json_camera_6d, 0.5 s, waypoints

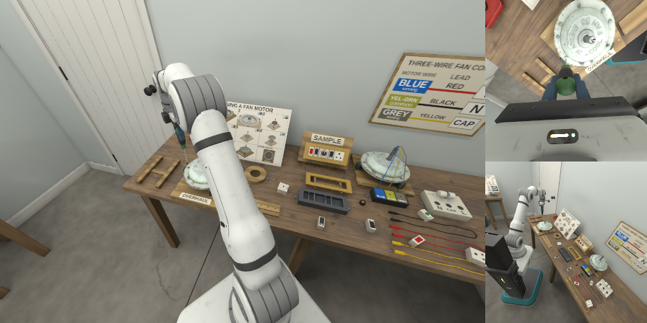R -265 -112 806, 0 73 68, 59 55 -59, 31. Base. Head -35 43. Camera 706, 0 -74 -68
{"arm": {"position": [-0.265, -0.112, 0.806], "rotation": [0.810, -0.398, 0.432, 0.587, 0.550, -0.594], "gripper": 0.031}, "base": [0.000, 0.000, 0.000], "head": [-0.607, 0.744]}

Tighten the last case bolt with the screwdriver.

{"arm": {"position": [-0.262, -0.104, 0.776], "rotation": [-0.154, -0.670, 0.726, 0.988, -0.102, 0.115], "gripper": 0.022}, "base": [0.000, 0.000, 0.000], "head": [-0.607, 0.744]}
